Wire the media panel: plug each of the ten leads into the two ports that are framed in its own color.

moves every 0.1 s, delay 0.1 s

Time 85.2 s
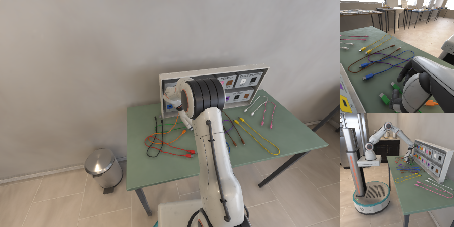C544 R544678408529587539562514423014t524542655i524592657m509562605r486557594l470555585e521560324

R501514500
R501508499500500501500
hold
R500500499i500501500
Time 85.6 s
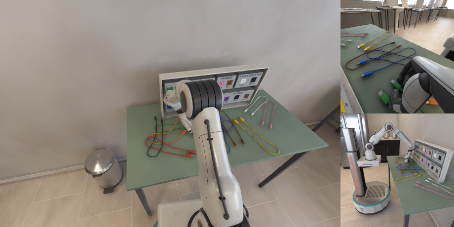C544 R545682408529587539562514423014t524542655i524591656m509562605r486557594l470555585e521561326

hold
Rt500503500i500498500
Rt500505500i500496501
Rt500505500
Ri500495500
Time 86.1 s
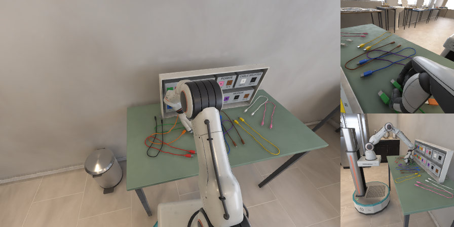C544 R544682408529588539562514423008t524546655i525588657m509562605r486557594l470555585e521561326

Rt500502500i501495500
Rt500502500i501495500
Rt500503500i501495500
Rt500503498i500496498
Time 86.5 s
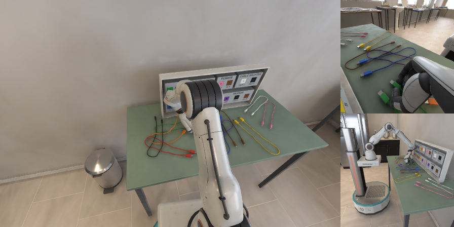C544 R544682408529588539562514423004t524548655i526583657m509562605r486557594l470555585e521561326

Rt502515492i503486491m500500496r500500497l501501497
Rt504525486i505477485m500499495r500500496l501501496
Rt504527485i505475483r500500496
Rt503524488i504476485m500500495r500500496l501501496
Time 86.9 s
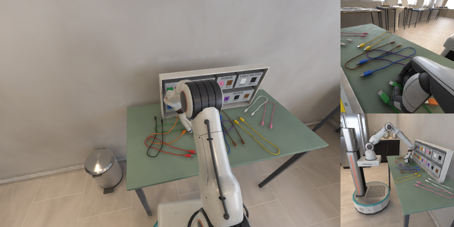C544 R544682408529588539562514423000t524551653i526582656m509561601r486557590l470556581e521561326

Rt503520490i504479488m500500495r500500496
R500496499t502516493i502483491r500500496l501501497
R501493499t502513495i501485492m500500496r499501496l500501497
R501490500m500500496r499501496l500501497
